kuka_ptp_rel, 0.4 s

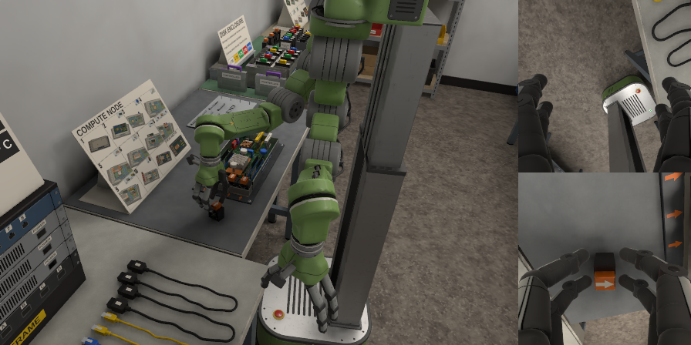R joints -51 13 32 55 137 124 -55, 389 188 53, 0 0 -100, -45 -89 0, 33, tips 18 -24 147, 18 25 147, -18 25 146, -18 -25 146. L joints 85 -15 76 55 68 -157 127, 115 607 179, 0 0 -100, 81 -58 0, 126, tips 18 74 147, 18 -74 147, -18 -74 147, -18 74 147. Torso joints 757. Base. Camera 157 1145 863, 8 -81 -58, -99 -12 4

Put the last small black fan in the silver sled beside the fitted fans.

R: GRIP(19.9)
R: SET_thumb({thumb_x 0.0, thumb_y 7.5, thumb_z 0.0})
R: SET_index({index_x 0.0, index_y -7.9, index_z 0.1})
R: SET_middle({middle_x 0.0, middle_y -5.5, middle_z 0.0})
R: SET_ring({ring_x 0.0, ring_y 5.1, ring_z -0.1})
